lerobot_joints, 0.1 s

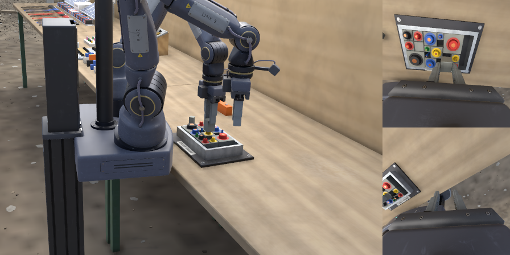R joints 17 -9 4 122 -21 63 13, 290 -323 1082, 0 0 -100, -30 -95 0, 33. L joints -30 37 13 117 -33 45 77, 321 -9 971, 0 0 -100, 17 -99 0, 28. Torso joints 575. Base. Camera -196 -1515 1534, 27 90 -35, 96 -27 5
{"right_j1.pos": 17.5, "right_j2.pos": -9.0, "right_j3.pos": 4.2, "right_j4.pos": 122.2, "right_j5.pos": -21.1, "right_j6.pos": 63.4, "right_j7.pos": 13.1, "right_grip.pos": 30, "left_j1.pos": -29.8, "left_j2.pos": 37.2, "left_j3.pos": 12.7, "left_j4.pos": 116.9, "left_j5.pos": -32.7, "left_j6.pos": 45.3, "left_j7.pos": 77.5, "left_grip.pos": 25, "t1.pos": 575.0, "forward.pos": 0.0, "left.pos": 0.0, "turn_left.pos": 0.0}

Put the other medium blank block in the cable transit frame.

{"right_j1.pos": 17.5, "right_j2.pos": -9.0, "right_j3.pos": 4.2, "right_j4.pos": 122.2, "right_j5.pos": -21.1, "right_j6.pos": 63.4, "right_j7.pos": 13.0, "right_grip.pos": 30, "left_j1.pos": -30.3, "left_j2.pos": 38.5, "left_j3.pos": 12.3, "left_j4.pos": 116.8, "left_j5.pos": -33.2, "left_j6.pos": 44.1, "left_j7.pos": 78.2, "left_grip.pos": 16, "t1.pos": 575.0, "forward.pos": 0.1, "left.pos": 0.0, "turn_left.pos": 0.0}
